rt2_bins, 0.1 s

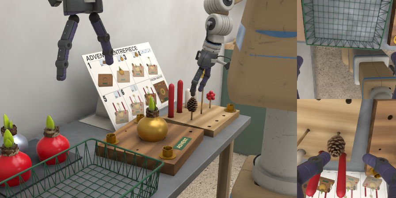R 323 -366 151, 27 -1 -96, 7 100 1, 47, tips 0 -32 146, 0 32 147. L 372 171 337, 0 0 -100, 0 -100 0, 126, tips 0 75 146, 0 -74 147. Base. Camera -11 650 464, 44 -84 -31, -89 -46 0

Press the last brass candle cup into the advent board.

0 118 112 124 128 128 126 159 128 128 128 128 128 128 128 128 128 128 128 128 0 128 128 128 128 128 128 128 128 128
